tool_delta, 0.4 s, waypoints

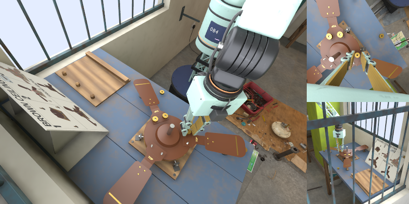R 200 514 259, -1 100 -1, 99 1 12, 27. Camera 610, 10 81 58, 99 -12 0

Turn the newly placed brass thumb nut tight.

R495491500499500500499
